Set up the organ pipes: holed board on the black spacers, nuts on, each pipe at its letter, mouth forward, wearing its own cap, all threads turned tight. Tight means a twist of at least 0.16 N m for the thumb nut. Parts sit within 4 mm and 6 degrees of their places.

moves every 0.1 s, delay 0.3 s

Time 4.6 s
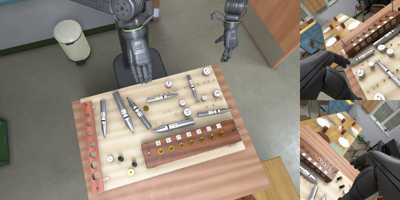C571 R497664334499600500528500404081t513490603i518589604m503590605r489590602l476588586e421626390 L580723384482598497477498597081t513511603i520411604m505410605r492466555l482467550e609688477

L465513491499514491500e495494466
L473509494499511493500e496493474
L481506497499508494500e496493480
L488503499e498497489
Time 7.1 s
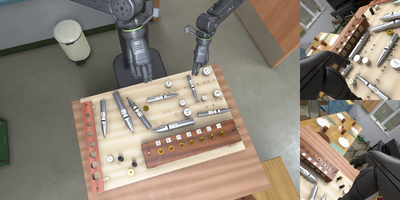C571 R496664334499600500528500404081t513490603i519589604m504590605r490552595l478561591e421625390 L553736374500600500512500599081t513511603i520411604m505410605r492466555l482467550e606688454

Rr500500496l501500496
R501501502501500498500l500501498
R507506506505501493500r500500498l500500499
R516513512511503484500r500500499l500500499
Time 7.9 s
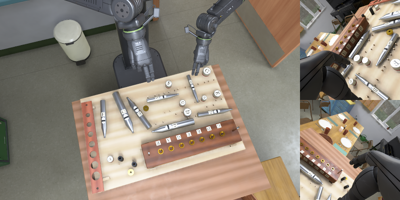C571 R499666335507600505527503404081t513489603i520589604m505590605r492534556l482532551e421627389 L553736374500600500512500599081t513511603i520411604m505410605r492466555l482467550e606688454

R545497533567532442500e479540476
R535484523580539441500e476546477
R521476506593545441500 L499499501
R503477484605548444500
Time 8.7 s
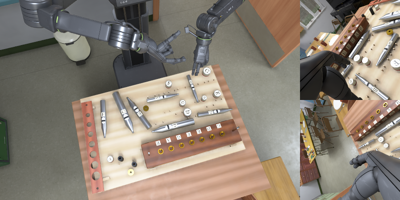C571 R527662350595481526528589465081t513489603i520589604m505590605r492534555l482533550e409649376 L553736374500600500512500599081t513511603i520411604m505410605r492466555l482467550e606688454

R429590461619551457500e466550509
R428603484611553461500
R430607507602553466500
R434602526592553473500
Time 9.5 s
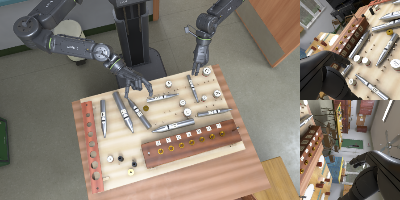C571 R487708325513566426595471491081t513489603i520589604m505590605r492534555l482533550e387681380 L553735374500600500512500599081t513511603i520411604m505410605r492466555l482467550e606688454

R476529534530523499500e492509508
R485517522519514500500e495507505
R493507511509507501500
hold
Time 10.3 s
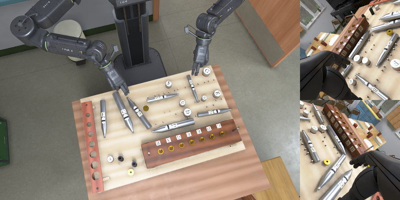C571 R467736348500600500563500423081t513489603i520589604m505590605r492534555l482533550e379688386 L553735374500600500512500599081t513511603i520411604m505410605r492466555l482467550e606688454

R499499501
R499499502
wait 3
B501499500
B505493500
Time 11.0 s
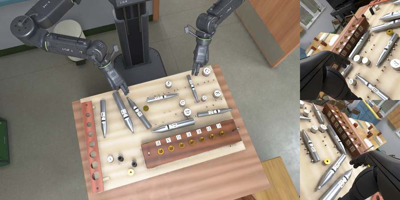C571 R467735348500600500563500423081t513489603i520589604m505590605r492534555l482533550e379688387 L553735374500600500512500599081t513511603i520411604m505410605r492466555l482467550e606688454

B512483499
B520473499
B526464499
B531456499
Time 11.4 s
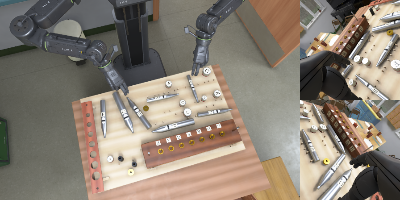C571 R466735347499600500563500423081t513489603i520589604m505590605r492534555l482533550e378688385 L553735373500600500512500599081t513511603i520411604m505410605r492466555l482467550e606688453

B535452499
B537450498
B536450498
B534452499
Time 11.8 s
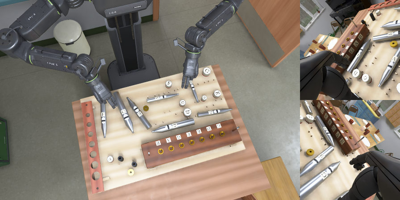C571 R452736330500600500563500422081t513489603i520589604m505590605r492534555l482533550e366688371 L539736355500600500512500599081t513511603i520411604m505410605r492466555l482467550e594688437

B531457499
B526464499
B520472499
B513482499
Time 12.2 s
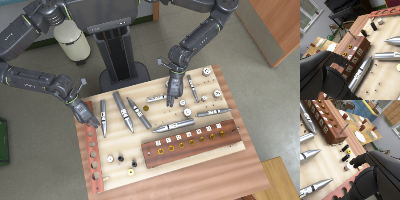C571 R435736309500600500563500422081t513489603i520589604m505590605r492534555l482533550e349688350 L522736334500600500512500599081t513511603i520411604m505410605r492466555l482467550e577688416

B506492500
hold
hold
hold
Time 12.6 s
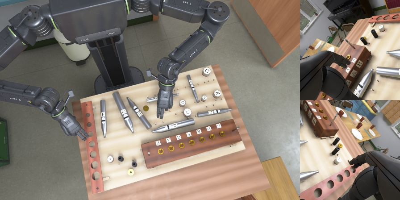C571 R426736298500600500562500422081t513489603i520589604m505590605r492534555l482533550e339688338 L512735322500600500513500599081t513511603i520411604m505410605r492466555l482467550e568688404

hold
hold
hold
hold
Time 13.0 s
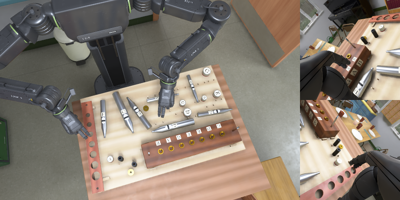C571 R427735299500600500563500422081t513489603i520589604m505590605r492534555l482533550e339688338 L514735324500600500513500599081t513511603i520411604m505410605r492466555l482467550e567688403

hold
Rt500502501i500495501m500498500 L494501495t500498501i500505501m500502500
Rt500507501i500490501m500492500 L486503486500501500500t500493501i500511501m500508500
Rt500511501i500486501m500488500 L474507473500502500500t500489501i500514501m500512500
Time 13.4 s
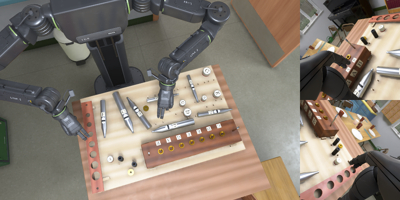C571 R427736298500600500563500422081t513489603i520589604m505590605r492534555l482533550e339688338 L513736323500600500513500599081t513511603i520411604m505410605r492466555l482467550e567688403

Rt500512501i500488500m500488500 L465509463500503500500t500488501i500512500m500512500
Rt500512500i500489500m500488500 L459511456500503500500t500488500i500511500m500512500
Rt500511500i500489500m500488500 L457512454499503500500t500489500i500511500m500512500
Rt500511500i500496500m500488500 L455512453499503500500t500489500i500504500m500512500e462510446
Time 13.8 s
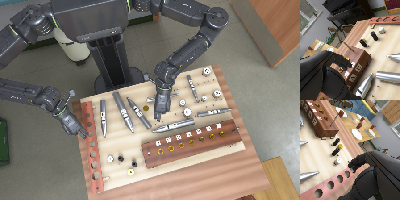C571 R427735299500600500563500422068t513498605i520577606m505580605r492534555l482533550e339688338 L508737317500600500514500599067t513502605i520424606m505420605r492466555l482467550e565690397

Rt500505500i500495500m500495500 L455513453499503500500t500495500i500505500m500505500e459508449
Rt500504500m500496500 L455514453499503500500t500496500m500504500
Rt500503500 L456516453499503500500t500497500
Ri500498499m500497499 L456517453498503500500t500496499i500502499m500503499
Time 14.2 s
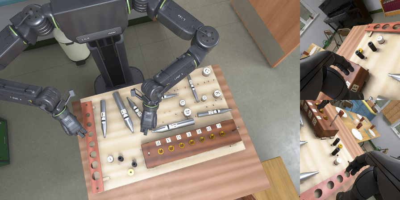C571 R427735298500600500563500422042t513511605i520566606m505566605r492534555l482533550e339688338 L494741301500600501518499598042t513489605i520434606m505434605r492466555l482467550e555694379

Rt501512498i500493499m500493498r500500498l500501498 L457519453498503500500t501488498i500506499m500507498r500500498l500500498
Rt500502500i500499500m500499500r500499500l500501500 L459522455498503500500t500499500i500499500m500500501r500501500l500500501
Rt500499500i500502501m500502501r500500501l500500501 L462525459499503500500m500498501r500500501l500500501
Rr500500501l500500501 L471525470r500500501
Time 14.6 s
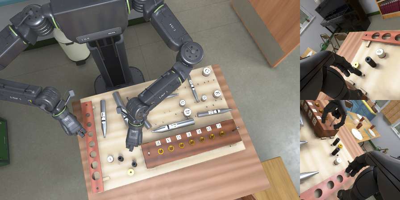C571 R427736298500600500563500422035t513515605i520563605m505563605r492534555l482533550e339688338 L479747285500600501521499598034t513484604i520438605m505437605r492466555l482467550e540697363

Ri500502500 L481523481i500499500
L491515491498501500500
L498508497
hold
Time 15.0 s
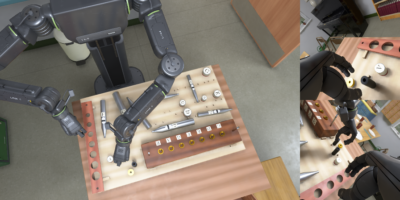C571 R426736298500600500563500422034t513516604i520563606m505563605r492534556l482533550e339688338 L467755271500600501524499597034t513484604i520437605m505437605r492466556l482467550e521701353

hold
hold
hold
hold
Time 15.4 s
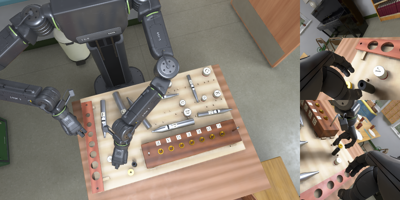C571 R427735299500600500563500422035t513516604i520563605m505563605r492534556l482533550e339688338 L466758270500600500525500597035t513484605i520437605m505437605r492466556l482467550e517703352

hold
R502499502 L502499502e500496499
L503499502
hold
hold
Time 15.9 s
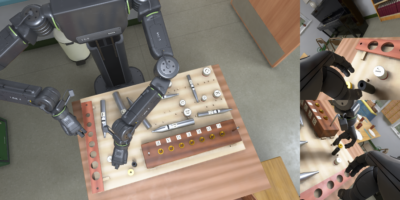C571 R427736298500600500563500422035t513516604i520563605m505563605r492534556l482533550e339688338 L466758269500600500525500597035t513484605i520437605m505437605r492466556l482467550e517703352

hold
L500506502
L499514502
L499522502
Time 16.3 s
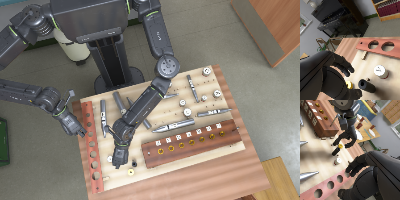C571 R427735299500600500563500422035t513516604i520563605m505563605r492534556l482533550e339688338 L466758270500600500525500597035t513484605i520437605m505437605r492466556l482467550e518702352

L499525502500499500500
L500523503
L500518502
L501511502500500500500
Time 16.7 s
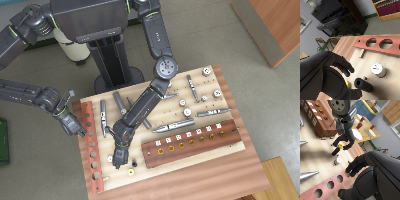C571 R427735299500600500563500422035t513516604i520563605m505563605r492534556l482533550e339688338 L466763270500600500525500597035t513484605i520437605m505437605r492466556l482467550e516704352

hold
L501501502
hold
hold
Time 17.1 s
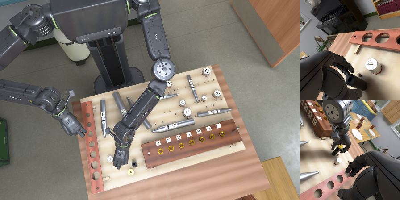C571 R427735299500600500563500422035t513516604i520563605m505563605r492534556l482533550e339688338 L466769270500600500524500597035t513484605i520437605m505437605r492466556l482467550e514708353

Lt500494500i500505500m500505500
hold
Li500505500m500505500
Lt500495500i500505500m500506500
Lt500496500i500505500m500505500
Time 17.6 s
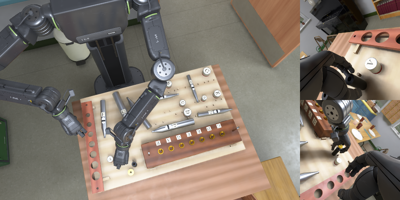C571 R427736299500600500563500422035t513516604i520563605m505563605r492534556l482533550e339688338 L466770270500600500524500597030t513482605i520439605m505439605r492466556l482467550e514708353

Lt500496500i500505500m500506500
Lt500496500i500505500m500506500
Lt500499500i500501500m500501500
Lt500492498i500503499m500503498r500500499l500500499
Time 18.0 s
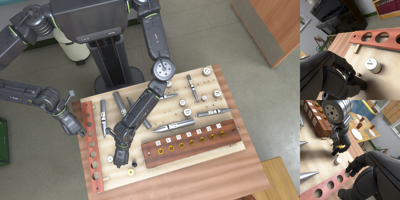C571 R427735299500600500563500422035t513516604i520563605m505563605r492534556l482533550e339688338 L466770270500600500524500597018t513476605i520445605m505445606r492466556l482467550e514708353

Lt501485495i499505498m500505497r500500497l500500498
Lt502481493i499508497m499508496l501500498
Ll501500498
Li499510497m499509496r500500498l501500498
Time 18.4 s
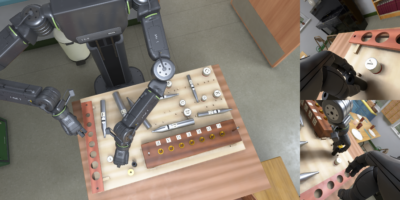C571 R427735299500600500563500422035t513516604i520563605m505563605r492534556l482533550e339688338 L466770270500600500524500597016t513475605i520447605m505447605r492466555l482467550e514708353

Lr500500498
Lt501487496i498509497m500508497r500500498l500500498
Lt500489497i498507498m501507498r500500498l500500498
Lr500500498
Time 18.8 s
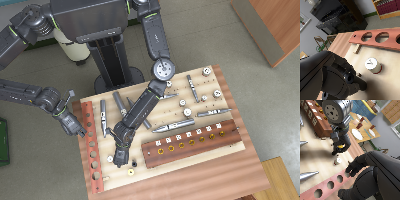C571 R427735299500600500563500422035t513516604i520563605m505563605r492534556l482533550e339688338 L466770270500600500524500597013t513473604i521446605m504448605r492466552l483467547e514708353

Lr500500498l500500498
L500498502m500506497l500499498
L500491502
R502500501 L501482502r499499499
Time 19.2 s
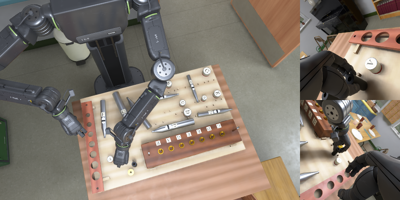C571 R427736299500600500563500422035t513516604i520563605m505563605r492534556l482533550e339688338 L466770270500600500524500597014t513474604i520447605m505448606r492467550l482467545e514708353

R508501497 L503472502500499500500
R516503492500501500500 L506465505500498500500t501486496l500499499
R529506483500502500500 L516460513500495500500r500499499e526480503
R540508477500503500500 L529458521500493500500t501485495i499508498m499507497e539478509
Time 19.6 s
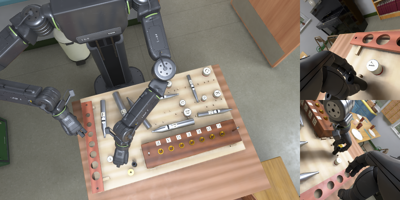C571 R427736299500600500563500422035t513516604i520563605m505563605r492534556l482533550e339688338 L466767270500600500524500597014t513474604i520447605m506448605r492466548l482466543e515707353

R548510472499503500500 L542461527500491500500t501484494i499509497m499508496r500499499
R552512469499503500500 L551465531501490500500t501482494i498510497m500509496r500499499
R553513468499504500500 L556469532501489500500t501483494
R553514468499504500500 L558473531501489500500r500499500
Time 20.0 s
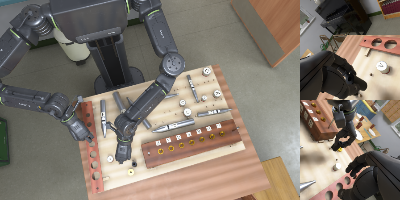C571 R437738292500600501561501421035t513516604i520563605m505563605r492534556l482533550e347690331 L472753274500600500518500598014t513474604i520447605m505448605r492465547l482465543e523701354

R552515469499504500500 L560476530500489500500e545487534
R552516469499504500500 L562478528500489500500e542486536
R551518469 L563480526501489500500e538486537
R550519469499503499500 L564482525501490500500e534489538
